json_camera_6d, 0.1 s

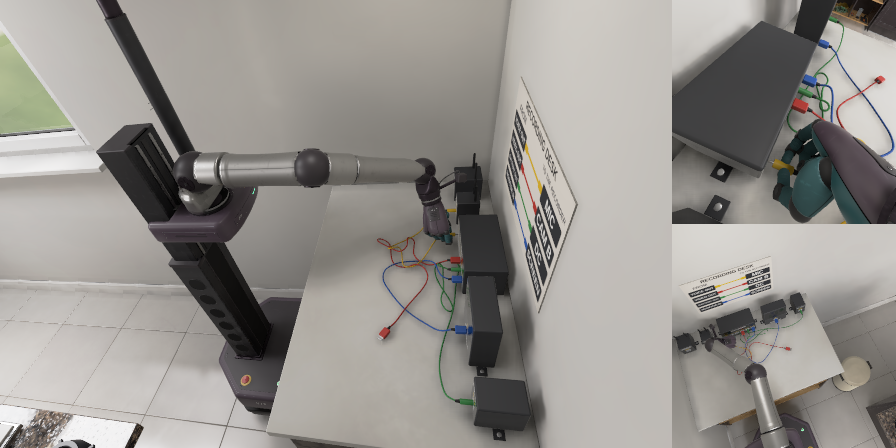R 361 39 1164, 52 49 70, -12 85 -51, 0, tips 17 36 106, 19 56 108, 7 45 63, -10 43 56, -22 42 51. Base. Camera 911, -18 -71 -68
{"arm": {"position": [0.361, 0.039, 1.164], "rotation": [0.846, -0.182, -0.501, -0.118, 0.853, -0.508], "gripper": 0.000, "thumb": [0.017, 0.036, 0.106], "index": [0.019, 0.056, 0.108], "middle": [0.007, 0.045, 0.063], "ring": [-0.010, 0.043, 0.056], "little": [-0.022, 0.042, 0.051]}, "base": [0.000, 0.000, 0.000]}

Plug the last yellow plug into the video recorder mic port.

{"arm": {"position": [0.361, 0.039, 1.164], "rotation": [0.846, -0.181, -0.501, -0.118, 0.853, -0.508], "gripper": 0.000, "thumb": [0.020, 0.053, 0.096], "index": [0.023, 0.038, 0.095], "middle": [0.007, 0.046, 0.062], "ring": [-0.010, 0.043, 0.056], "little": [-0.022, 0.042, 0.051]}, "base": [0.000, 0.000, 0.000]}
